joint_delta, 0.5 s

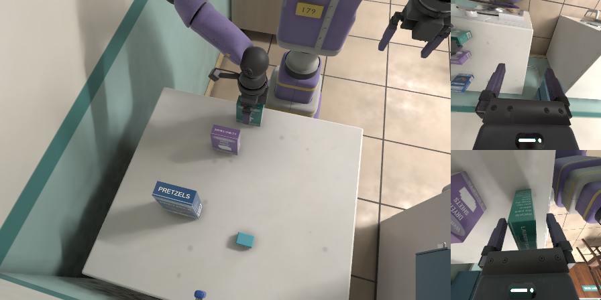R joints 111 40 -123 117 90 -65 -16, 322 -117 59, 0 -1 -100, -100 0 0, 68. L joints 136 56 -93 118 -54 106 -113, 265 164 292, 0 0 -100, 0 100 0, 68. Torso joints 363. Camera 756 -44 724, -41 -14 -90, -26 96 -3

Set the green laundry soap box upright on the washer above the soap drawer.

R500500500498502499497460
